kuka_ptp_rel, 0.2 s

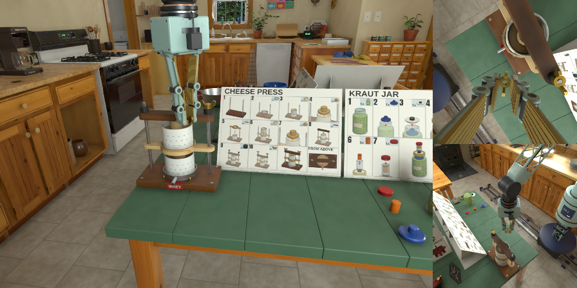R joints 6 38 96 -1 46 122, 834 -83 259, 0 -1 -100, 80 -61 0, 21. Torso joints 144. Base. Camera 132 -280 491, 90 15 -40, 16 -99 -2

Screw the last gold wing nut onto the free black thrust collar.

PTP_REL {A1 -2.65, A2 0.28, A3 -4.10, A4 -0.20, A5 4.24, A6 -2.59}
GRIP(0.0)
